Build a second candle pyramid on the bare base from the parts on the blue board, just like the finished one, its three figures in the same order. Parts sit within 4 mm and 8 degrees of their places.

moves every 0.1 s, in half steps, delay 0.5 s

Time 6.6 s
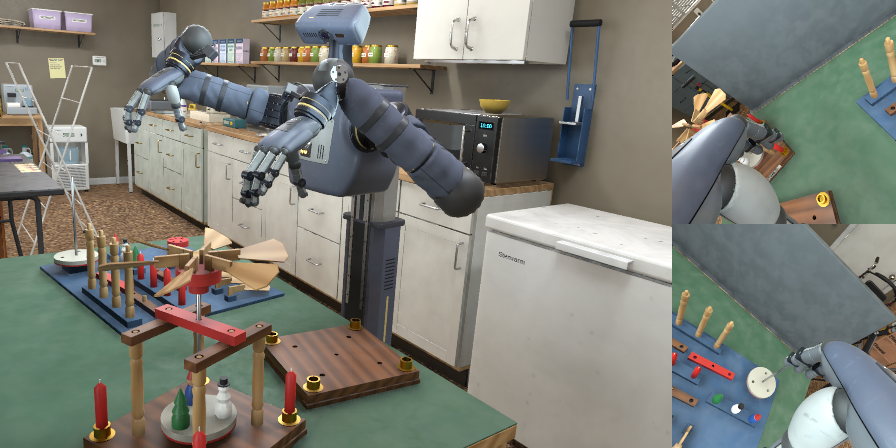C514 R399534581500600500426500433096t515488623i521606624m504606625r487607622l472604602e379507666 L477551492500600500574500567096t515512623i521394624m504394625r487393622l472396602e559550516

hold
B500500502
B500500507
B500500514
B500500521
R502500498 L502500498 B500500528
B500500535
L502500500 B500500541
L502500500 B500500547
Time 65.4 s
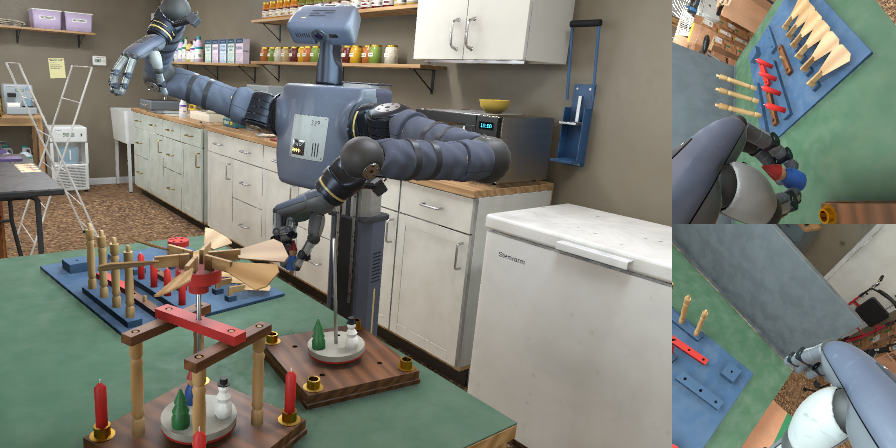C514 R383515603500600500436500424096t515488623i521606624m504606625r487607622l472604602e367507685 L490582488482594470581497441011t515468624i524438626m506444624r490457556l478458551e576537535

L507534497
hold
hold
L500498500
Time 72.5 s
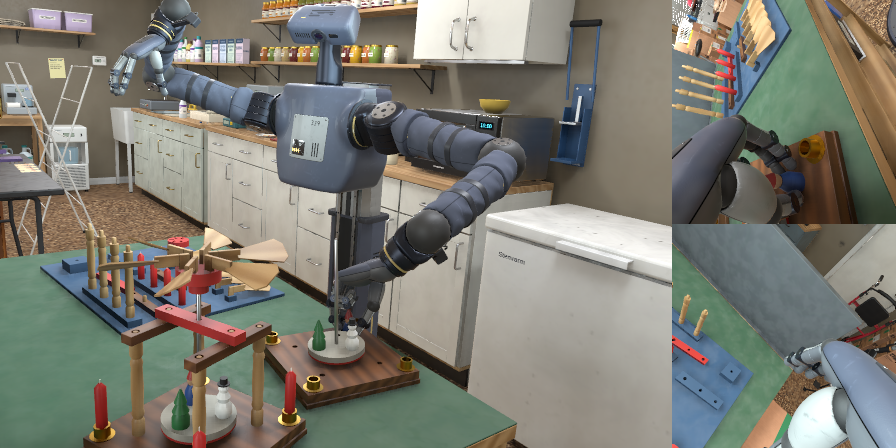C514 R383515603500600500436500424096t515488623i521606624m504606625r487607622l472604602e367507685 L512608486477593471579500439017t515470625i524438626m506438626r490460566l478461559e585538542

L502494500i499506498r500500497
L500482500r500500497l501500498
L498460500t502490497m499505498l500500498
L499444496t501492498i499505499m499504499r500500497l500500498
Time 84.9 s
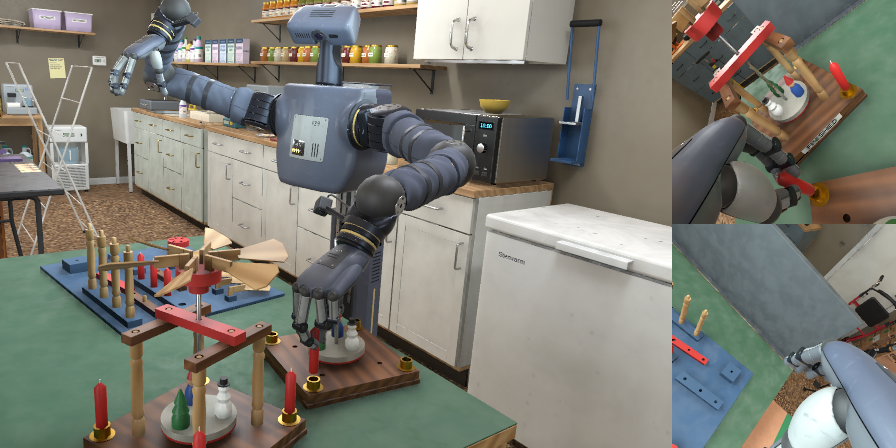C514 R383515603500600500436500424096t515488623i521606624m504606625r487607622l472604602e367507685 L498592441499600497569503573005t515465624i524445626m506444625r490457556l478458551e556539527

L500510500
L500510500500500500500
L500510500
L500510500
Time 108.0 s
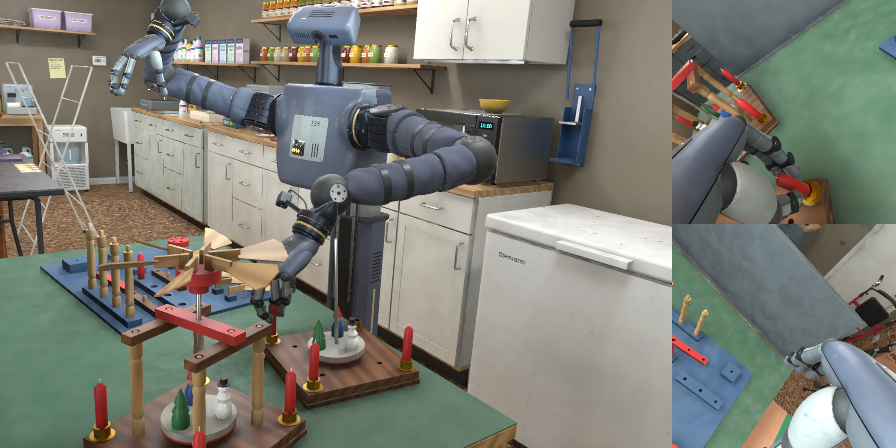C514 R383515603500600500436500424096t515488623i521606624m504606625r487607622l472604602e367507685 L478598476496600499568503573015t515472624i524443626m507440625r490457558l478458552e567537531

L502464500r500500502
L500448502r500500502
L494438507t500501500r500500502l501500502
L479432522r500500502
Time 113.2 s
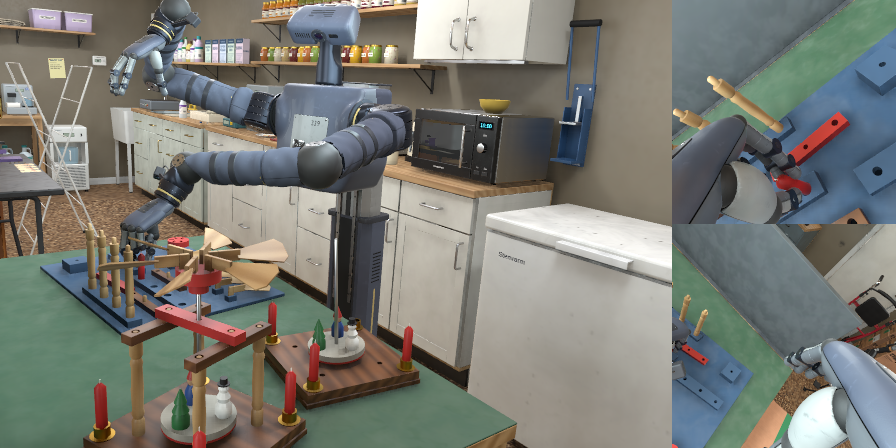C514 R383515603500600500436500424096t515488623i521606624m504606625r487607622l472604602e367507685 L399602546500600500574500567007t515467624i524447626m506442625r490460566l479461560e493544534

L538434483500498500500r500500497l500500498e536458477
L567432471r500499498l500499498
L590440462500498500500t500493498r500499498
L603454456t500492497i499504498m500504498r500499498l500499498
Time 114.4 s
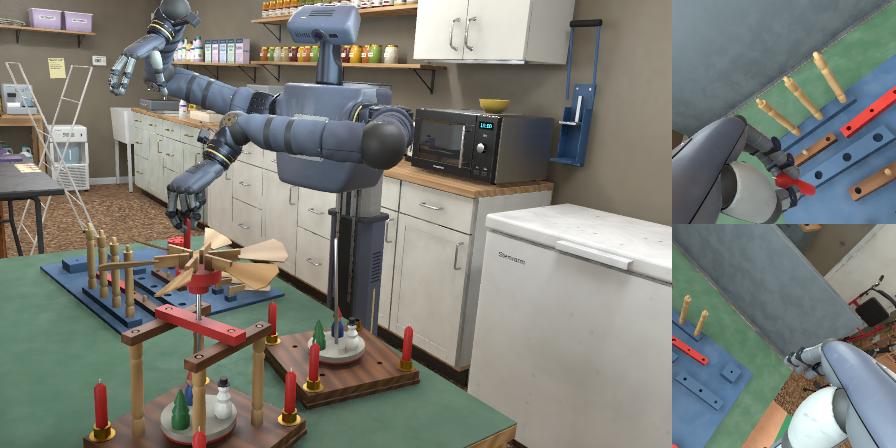C514 R383515603500600500436500423096t515488623i521606624m504606625r487607622l472604602e367507685 L434577531499600499573502569005t515465624i523447625m506443625r490458557l478459552e533530523

L614490452498498498500
L615494450498496500500i500502499r500500501l500500501
L612504452
L612512452500498500500
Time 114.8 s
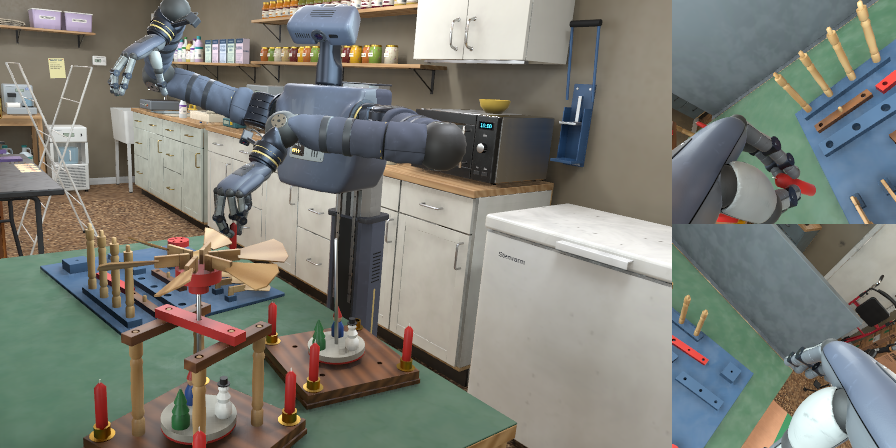C514 R383515603500600500436500424096t515488623i521606624m504606625r487607622l472604602e367507685 L459576520499600498571502570005t515465624i523446625m506443625r490458556l478458551e561530528

L610526454500498498500
L606538455500498498500
L585552463500498500500t500492498m500505498
L563560474t500491497i499503499r500499499l501500499
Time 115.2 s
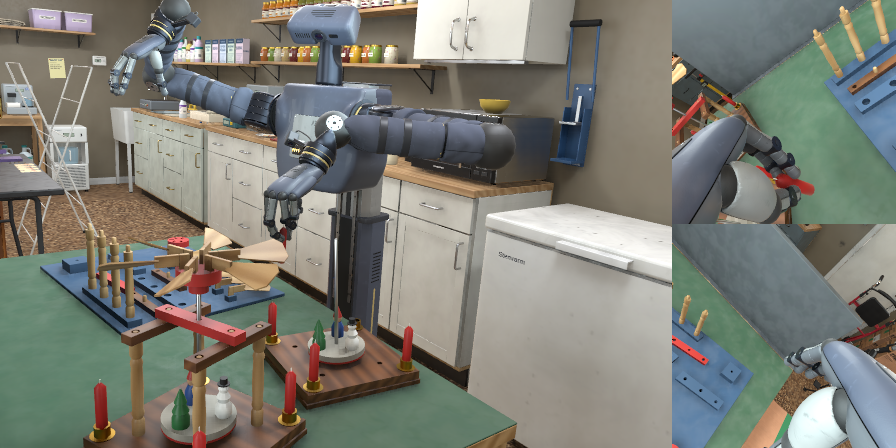C514 R383515603500600500436500424096t515488623i521606624m504606625r487607622l472604602e367507685 L485574509499600497570503571005t515465625i524447625m506443625r490458557l478458551e585529541

L536554485498498500500
L513542495t500493498l500500499
L500524500t500495499i499502500
Ll500500501
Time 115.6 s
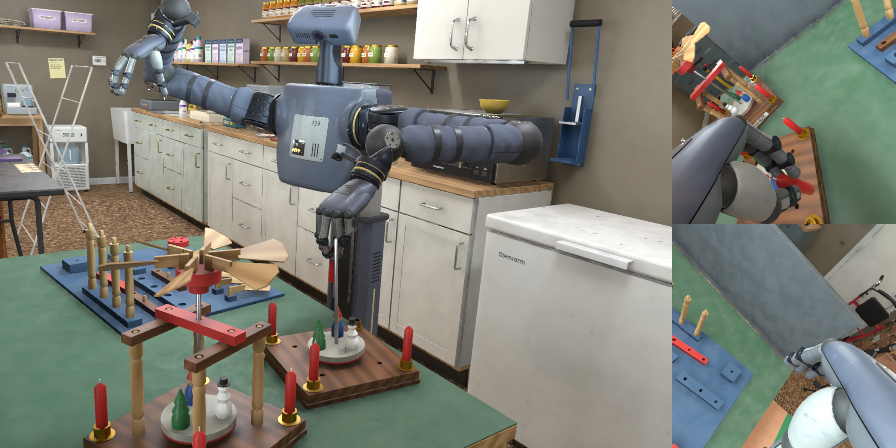C514 R383515603500600500436500424096t515488623i521606624m504606625r487607622l472604602e367507685 L508581499500600497569502572005t515465625i524447625m505443625r490458557l478458552e598528555

Lt500494498m500504498r500501501
hold
hold
L498500500504500499500
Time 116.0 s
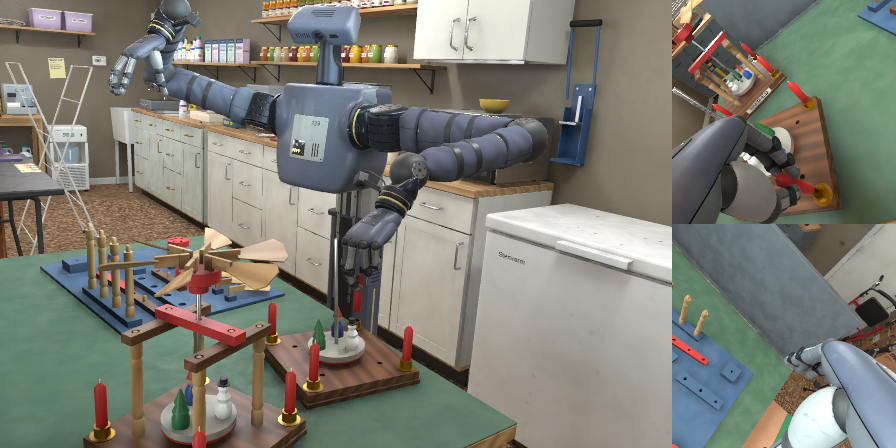C514 R383515603500600500436500424096t515488623i521606624m504606625r487607622l472604602e367507685 L515591496500600497568503573005t515465624i524447625m506443625r490457556l478458551e599528556

L496502499506500499500
L498506500
L500510500502500500500
L500510500
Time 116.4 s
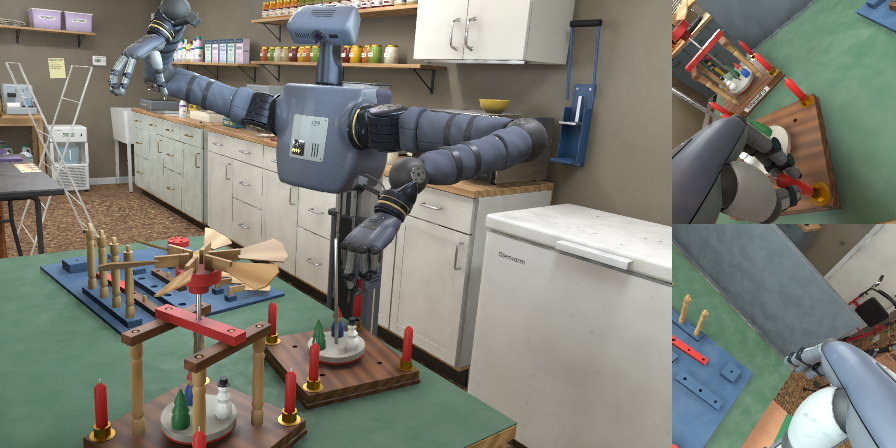C514 R383515603500600500436500424096t515488623i521606624m504606625r487607622l472604602e367507685 L515592496500600496568503573005t515465624i523447625m506443625r490458557l478458552e599528556

L500510500
L500510500
L500510500
L500510502
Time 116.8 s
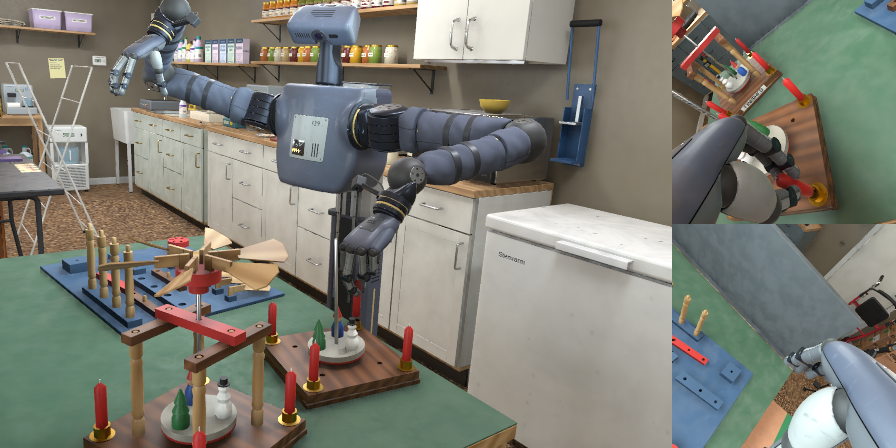C514 R383515603500600500436500424096t515488623i521606624m504606625r487607622l472604602e367507685 L514593496500600499568501573005t515465624i523447625m506443625r490458557l478458552e598528555

L502510502
L500510500
L500510500
L500506500
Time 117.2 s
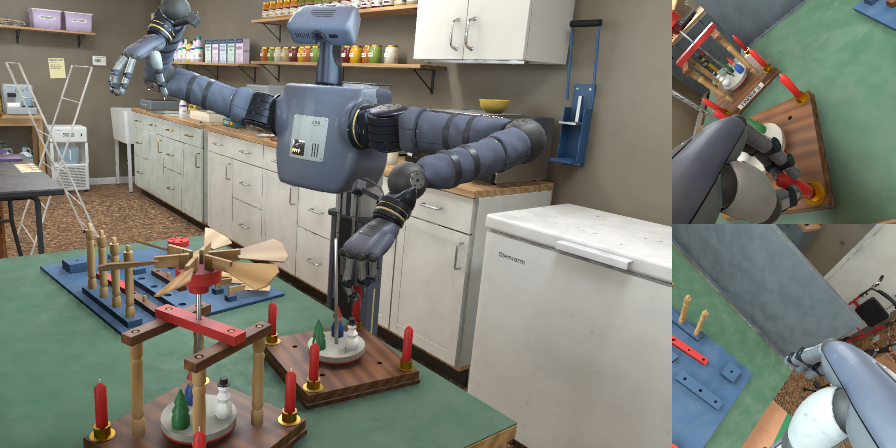C514 R383515603500600500436500424096t515488623i521606624m504606625r487607622l472604602e367507685 L514595496500600500568500573005t515465624i523447625m506443625r490458557l478458552e598528554

hold
Lt499493498m500505498
Lt499492498i500502499r500499499
Lt500493498m500504498
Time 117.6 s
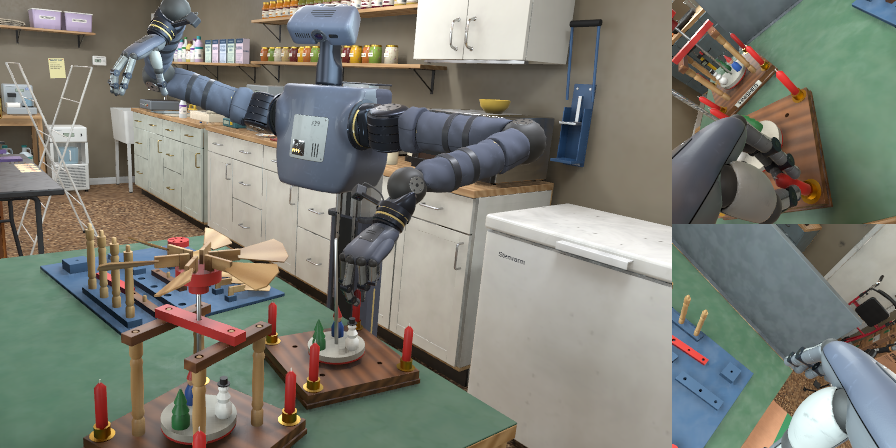C514 R383515603500600500436500424096t515488623i521606624m504606625r487607622l472604602e367507685 L514597496500600500568500573005t515465624i523447625m506443625r490458557l478458552e598528554

Lt500498500i500501500m500501500r500500499
Lt500501500i500499500m500499500r500501500
Lt500502500i500497500m500498500
Lt500503500i500496500m500496500
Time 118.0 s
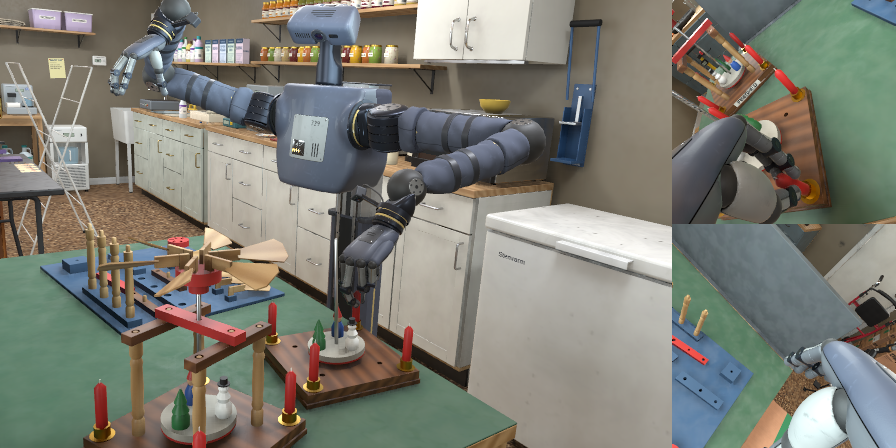C514 R383515603500600500436500424096t515488623i521606624m504606625r487607622l472604602e367507685 L514598496500600500568500573005t515465624i523447625m506443625r490458557l478458552e598528554

Lt500504500i500495500m500495500
Lt500508500i500488500m500491500r500501504l500501501
Lt500505500m500494500l501503503
Lm501496500l500501503
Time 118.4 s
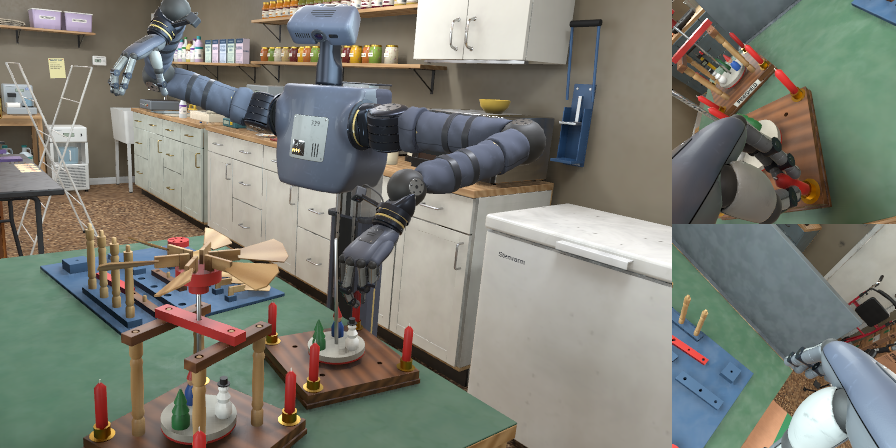C514 R383515603500600500436500424096t515488623i521606624m504606625r487607622l472604602e367507685 L514598496500600500568500573007t515466625i524446625m506442625r490458557l478458552e598528554

Lr500502503l501502504
L500496500r500502503
L500480500r500501503l501501503
L500460500r500500502
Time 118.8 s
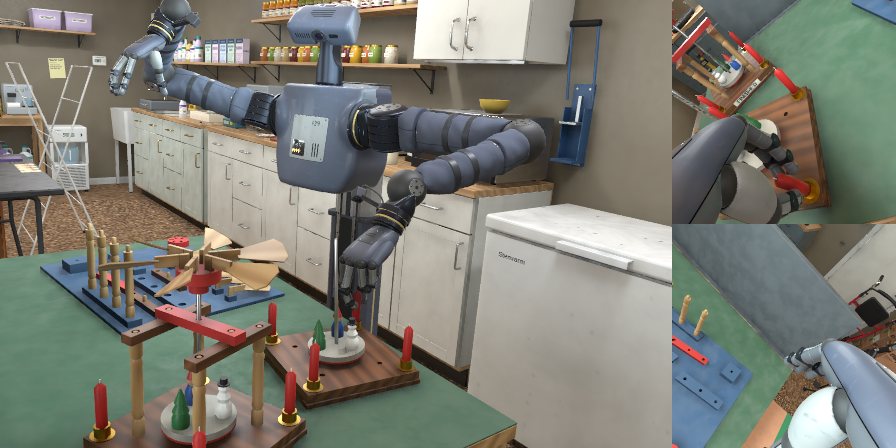C514 R383515603500600500436500424096t515488623i521606624m504606625r487607622l472604602e367507685 L514598496500600500568500573021t515472625i524438625m506435625r490459559l478459553e598528554

L496442501l500500502e505502505
L485430501t500501499i500499500m500498500r500499502e500504498
L457422499
L427418499500502500500t500502500i500498500m500498500
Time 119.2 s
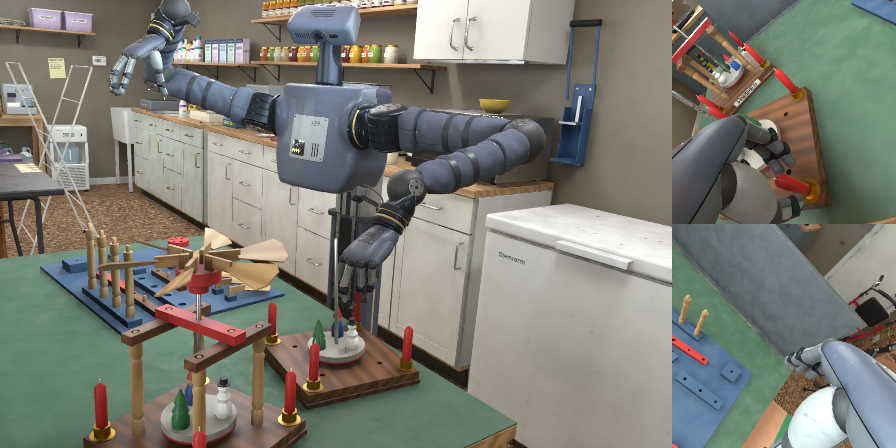C514 R383515603500600500436500424096t515488623i521606624m504606625r487607622l472604602e367507685 L514597496500600500568500573026t515474625i524433625m506433625r490461563l479461557e598528554

L400426500
Re500498500 L386436499500502498500t500502500i500498500m500499500e418494424
L380450497500504498500e406488423
L376458499500504500500e396486429
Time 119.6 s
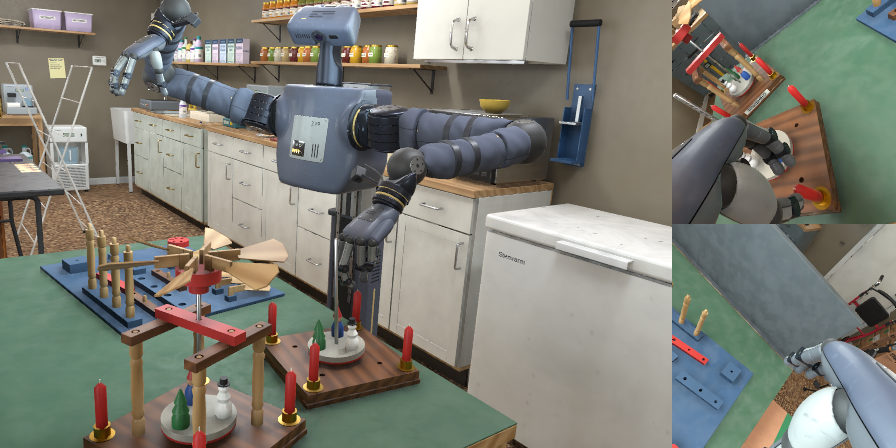C514 R383515603500600500436500424096t515488623i521606624m504606625r487607622l472604602e367507685 L512583496500600499568501573027t515474624i524432625m507432625r490460565l479461559e597529553

L373468500e388488438
L374470498500502502500e384486447
L372474498500504500500e382480459
L371476500498504500500
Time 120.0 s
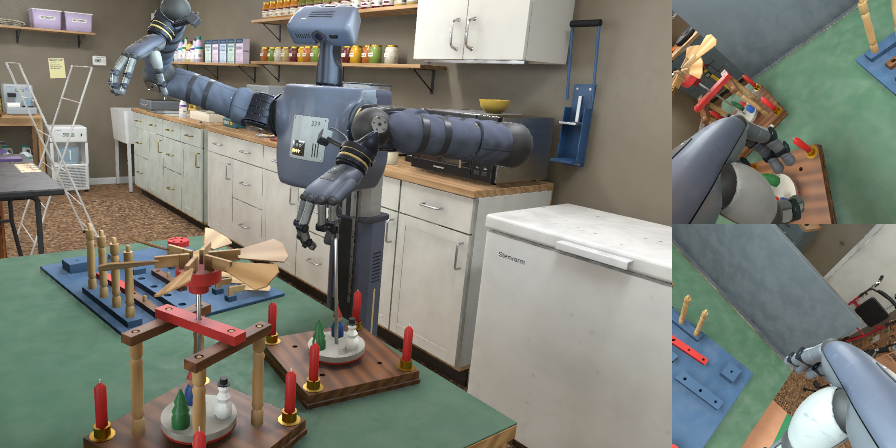C514 R383515603500600500436500424096t515488623i521606624m504606625r487607622l472604602e367507685 L489568496500600500570500572030t514476624i524430625m507430625r490460566l479461559e580528537

L371484500
L369494499500502502500
L372514498500504502500
L378532497498504502500
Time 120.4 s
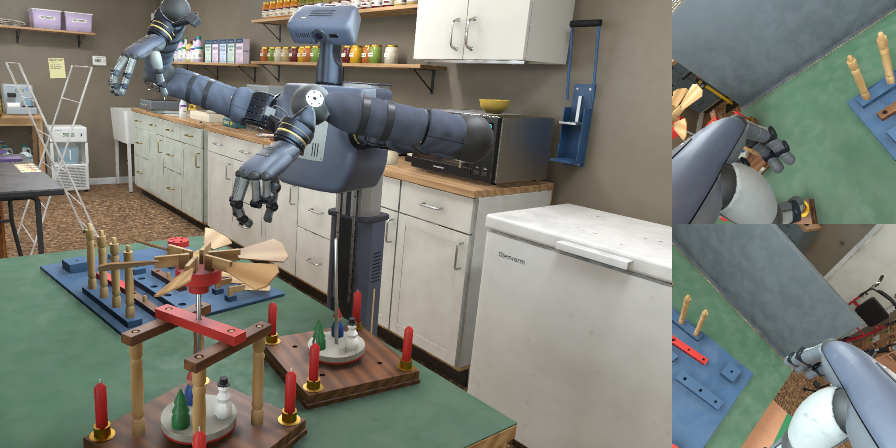C514 R383515603500600500436500424096t515488623i521606624m504606625r487607622l472604602e367506685 L461561496500600501571499570031t514476624i524430625m507430625r490460566l479461559e554524525

L398550499
L425562499498502502500e430522514
L460558498e460522508
L488548498e489520502
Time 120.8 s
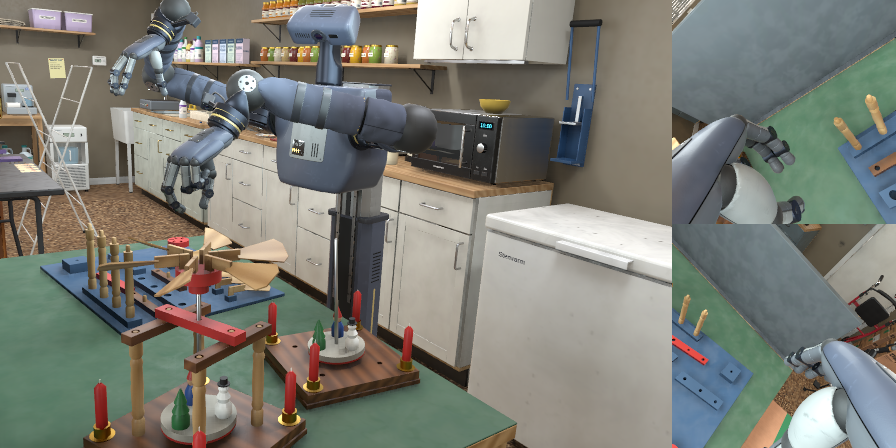C514 R383515603500600500436500424096t515488623i521606624m504606625r487607622l472604602e367507685 L432558496500600501573499568032t514477624i524430625m507430625r490460566l479461559e526523523

L500528498
hold
hold
hold
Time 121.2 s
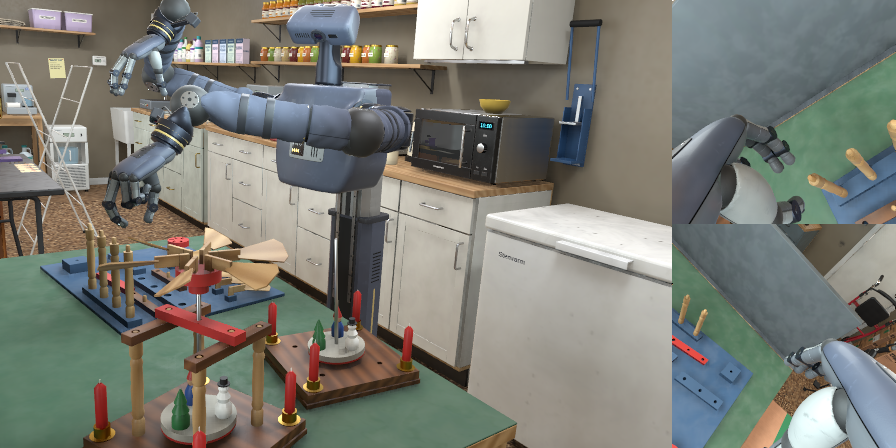C514 R383515603500600500436500424096t515488623i521606624m504606625r487607622l472604602e367507685 L412569496501600500574499567032t514476624i524430625m507430625r490460566l479461559e509527526

L502524500
L502546498
L502554498
L500548498t501497500i500504500m500504500
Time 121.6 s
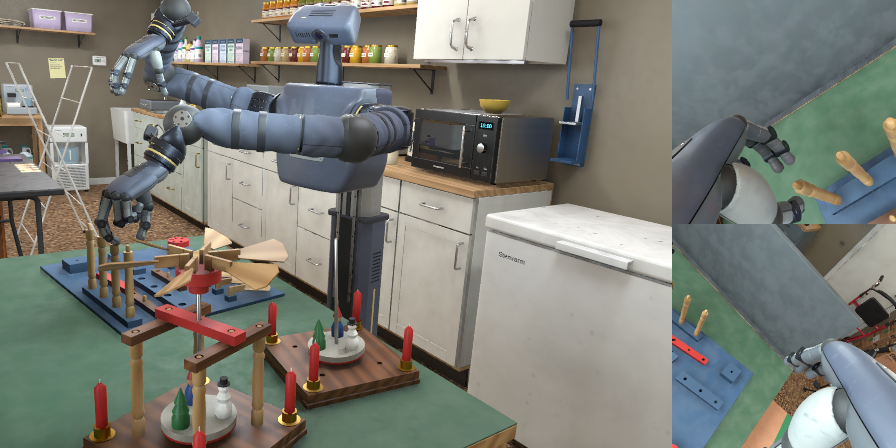C514 R383515603500600500436500424096t515488623i521606624m504606625r487607622l472604602e367507685 L411574496500600500574500567032t514477624i524430625m507430625r490460566l479461559e509529526

L500528500t501496500
L500508502i500505500m500504500
Lt500497500i500505500m500504500
Lt500497500i500505500m500504500
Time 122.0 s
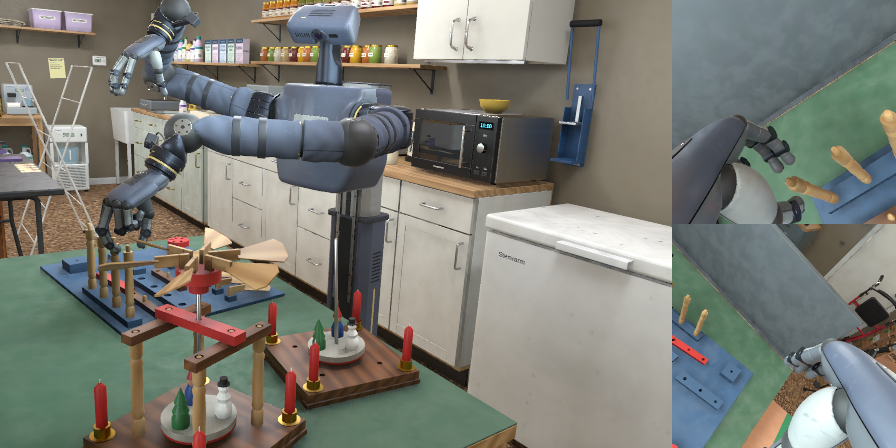C514 R383515603500600500436500424096t515488623i521606624m504606625r487607622l472604602e367507685 L411581496500600500574500567032t514477624i524430625m507430625r490460566l479461559e509533526

Li500505500m500504500
Lt500497500i500505500m500504500
Lt500497500i500505500m500504500
Lt500497500i500505500m500505500
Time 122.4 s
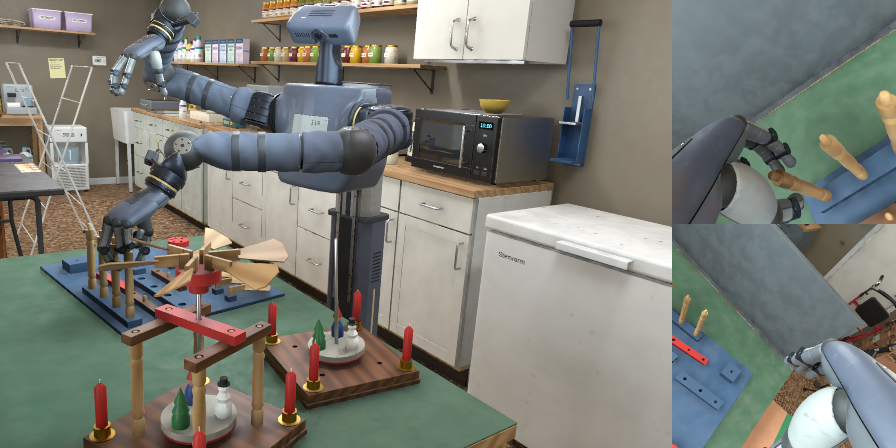C514 R383515603500600500436500424096t515488623i521606624m504606625r487607622l472604602e367507685 L411586496500600500574500567024t515473624i524434625m507434625r490460566l479461559e509535526

Lt500497500i500505500m500505500
Lt500497500i500505500m500505500
Lt500501500m500499500
Lt500496499i499502499m500501499
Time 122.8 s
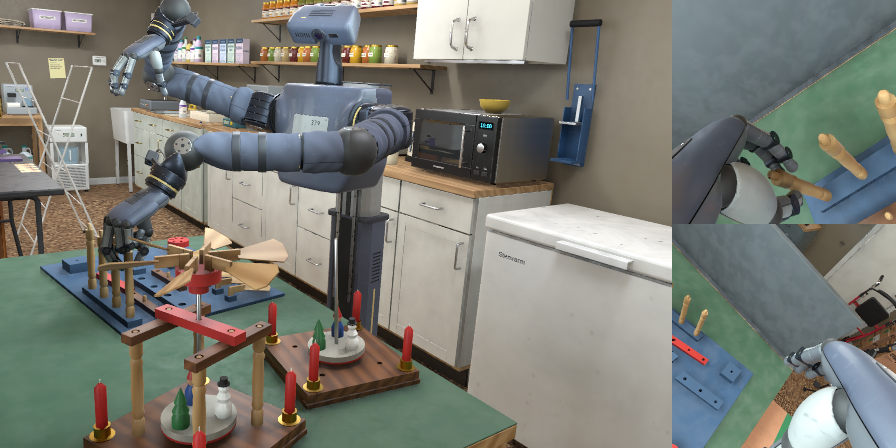C514 R383515603500600500436500424096t515488623i521606624m504606625r487607622l472604602e367507685 L411586496500600500574500567015t515470624i524440625m507439625r490460566l479461559e509535526

Lt501491497i499503498m499503498r500500497l501499498
L500498500t501491498i499501499
L500488500t501494499r500500497l501500497
L500474500t500495499i499502499r500500497l500500498
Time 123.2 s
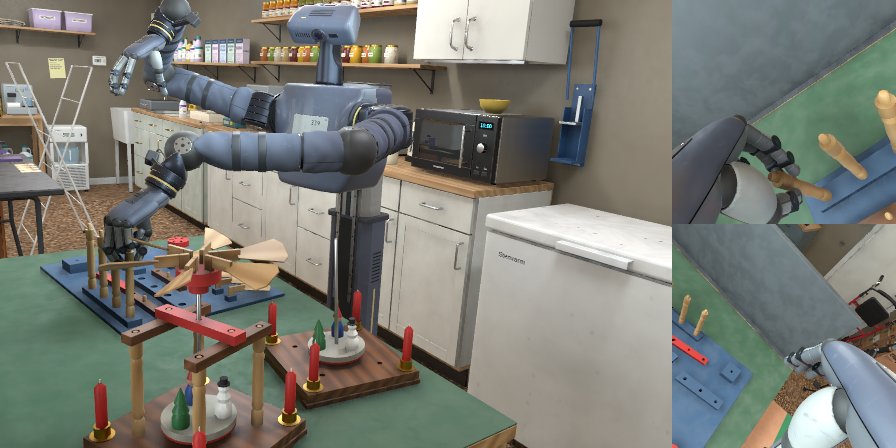C514 R383515603500600500436500424096t515488623i521606624m504606625r487607622l472604602e367507685 L411586496500600500574500567009t515469624i524445626m507444626r490460566l479461559e509535526

L504454499i499503499r500500497l500500498
L513438495r500500497l500500498
Re500502500 L539430480e533462490
L569428465500498500500t500494499r500499498l500499498
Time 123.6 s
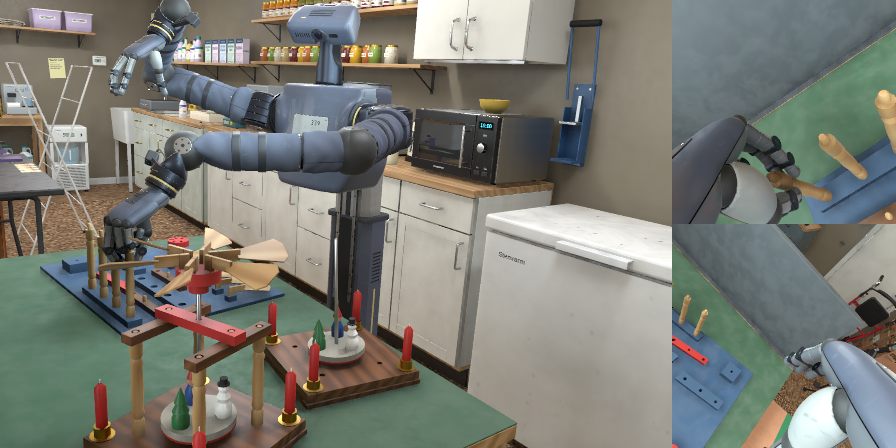C514 R383515603500600500436500424096t515488623i521606624m504606625r487607622l472604602e367507685 L411585496500600500574500567008t515467624i524445625m506443625r490460564l479461557e509534526

L591438456502496500500t500494498
L604452450t500493498m500504499
L609466447500498500500i499504499r499499498l500499499
L610478445t500493498m500505498e586494500
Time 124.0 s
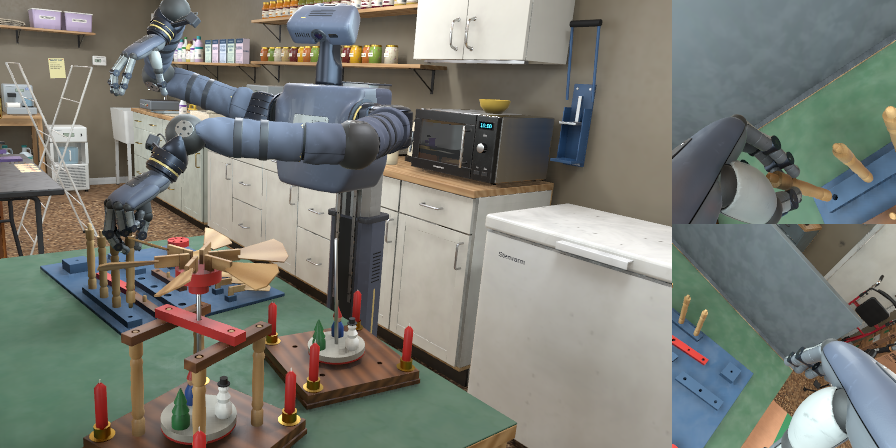C514 R383515603500600500436500424096t515488623i521606624m504606625r487607622l472604602e367507685 L413575495500600499574501567008t515467624i523445625m506443625r490460560l479461555e513529525

L611488446500496498500l500499498e583494505
L613492446r500499498e578500508
L614496444500498500500e573506511
L614498444500496500500e569508514
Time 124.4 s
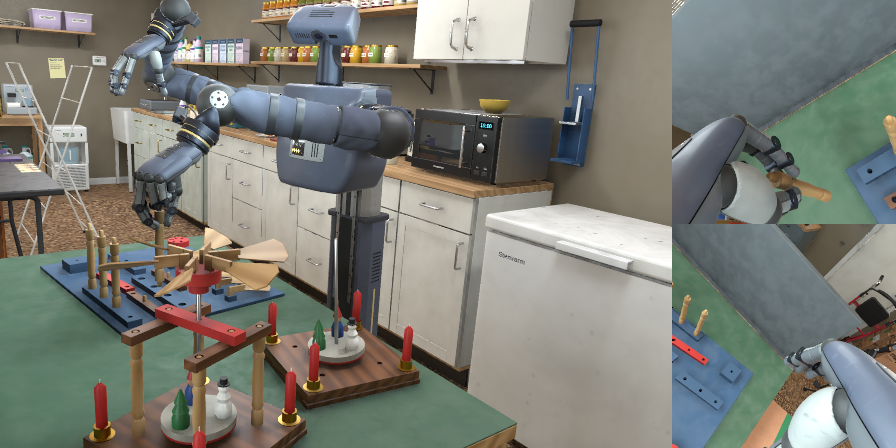C514 R383515603500600500436500424096t515488623i521606624m504606625r487607622l472604602e367507685 L434562484499600500573501569008t515467624i523445625m506443625r490459559l479460553e532525523

L614506444500496500500e564508517
L611514446e559510519
L607530447500498500500e549512518
L602546450500496500500
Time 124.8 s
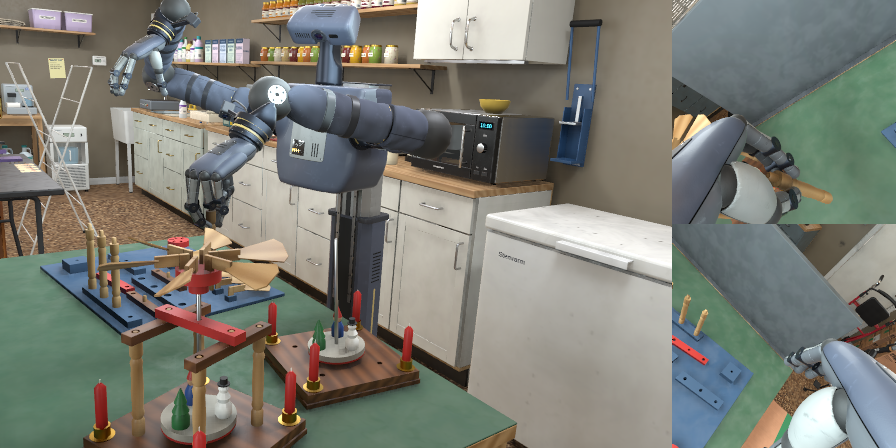C514 R383515603500600500436500424096t515488623i521606624m504606625r487607622l472604602e367506685 L459559472500600500571500570007t515467624i523446625m506443625r490458556l478459551e549525524

L587558457
L564566468
L534560483498498500500
L511544494
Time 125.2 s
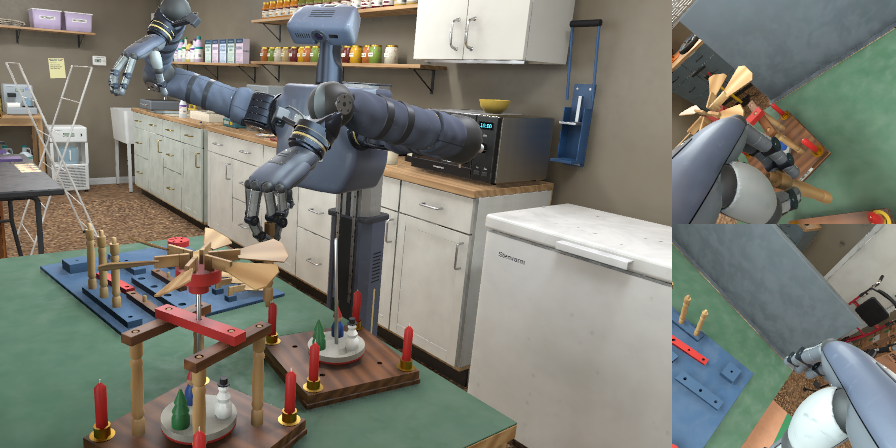C514 R383515603500600500436500424096t515488623i521606624m504606625r487607622l472604602e367507685 L484562460499600499570501571007t515467624i523446625m506443625r490458556l478458551e562527528

L500524500
hold
hold
hold
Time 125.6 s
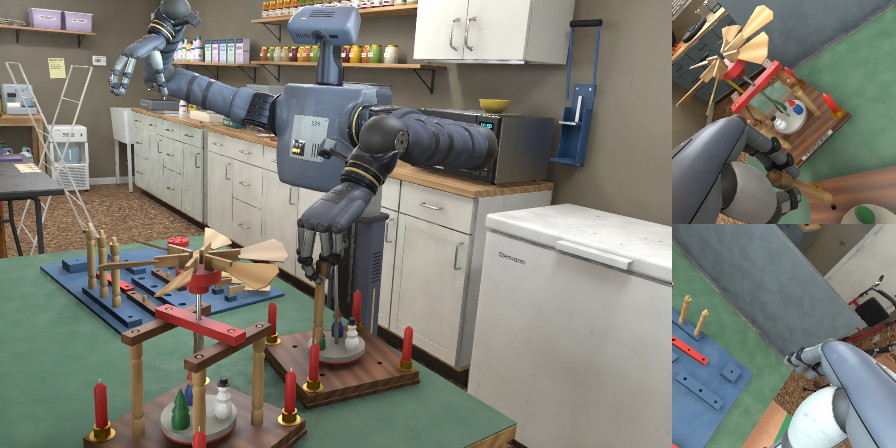C514 R383515603500600500436500424096t515488623i521606624m504606625r487607622l472604602e367507685 L501575451499600499569501573007t515467624i523446625m506443625r490458556l478458551e568532530

hold
L498500502
L498500502498500500500
L498502502
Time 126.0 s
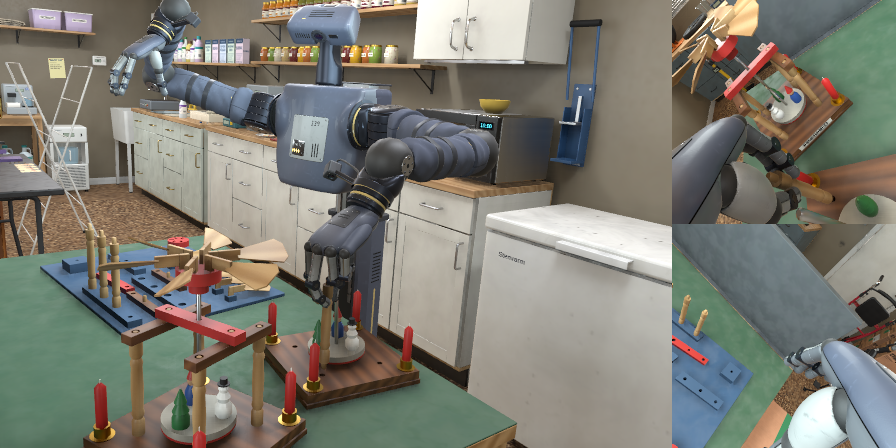C514 R383515603500600500436500424096t515488623i521606624m504606625r487607622l472604602e367507685 L501579451499600499568501573007t515467624i523446625m506443625r490458556l478458551e568533531

L500504502498500500500
L500508500
L500510500
L500510500
L500508500
L500508500
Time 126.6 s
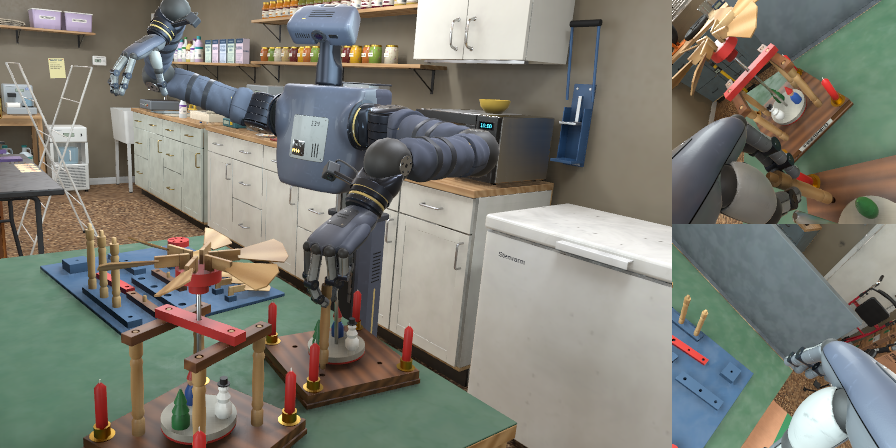C514 R383515603500600500436500424096t515488623i521606624m504606625r487607622l472604602e367507685 L501580451500600498568502573007t515467624i523446625m506443625r490458556l478458551e568533531

L500510500
L500510500
L500510500
L500510500
